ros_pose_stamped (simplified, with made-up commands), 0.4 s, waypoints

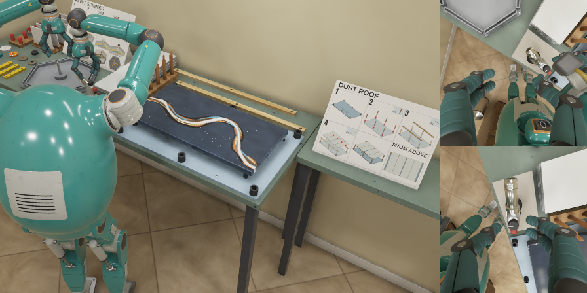R 416 13 1068, -1 0 -100, 77 -64 -1, 41, tips 0 -30 146, 12 29 147, -12 29 147. L 424 115 1154, 0 0 -100, 0 -100 0, 63, tips 0 41 146, 12 -39 147, -12 -39 147. Base. Camera -1077 -591 2000, 76 2 -65, 6 -100 3
right_pose: {position: {x: 0.4159, y: 0.0128, z: 1.0680}, orientation: {x: -0.906, y: -0.423, z: 0.005, w: 0.004}}
right_gripper: {position: 0.0413}
right_thumb: {thumb_x: 0.0000, thumb_y: -0.0299, thumb_z: 0.1457}
right_index: {index_x: 0.0115, index_y: 0.0285, index_z: 0.1467}
right_middle: {middle_x: -0.0115, middle_y: 0.0285, middle_z: 0.1467}
left_pose: {position: {x: 0.4237, y: 0.1153, z: 1.1545}, orientation: {x: 1.000, y: 0.001, z: -0.002, w: 0.001}}
left_gripper: {position: 0.0634}
left_thumb: {thumb_x: 0.0000, thumb_y: 0.0411, thumb_z: 0.1458}
left_index: {index_x: 0.0115, index_y: -0.0394, index_z: 0.1467}
left_middle: {middle_x: -0.0115, middle_y: -0.0394, middle_z: 0.1467}
base: {forward: 0.0000, left: 0.0000, turn_left: 0.000}

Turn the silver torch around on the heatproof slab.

right_pose: {position: {x: 0.4102, y: 0.0093, z: 1.0107}, orientation: {x: -0.906, y: -0.423, z: 0.001, w: 0.002}}
right_gripper: {position: 0.0417}
right_thumb: {thumb_x: 0.0000, thumb_y: -0.0302, thumb_z: 0.1458}
right_index: {index_x: 0.0115, index_y: 0.0289, index_z: 0.1468}
right_middle: {middle_x: -0.0115, middle_y: 0.0289, middle_z: 0.1468}
left_gripper: {position: 0.0635}
left_thumb: {thumb_x: 0.0000, thumb_y: 0.0409, thumb_z: 0.1459}
left_index: {index_x: 0.0115, index_y: -0.0397, index_z: 0.1467}
left_middle: {middle_x: -0.0115, middle_y: -0.0397, middle_z: 0.1467}
base: {forward: 0.0000, left: 0.0003, turn_left: 0.000}
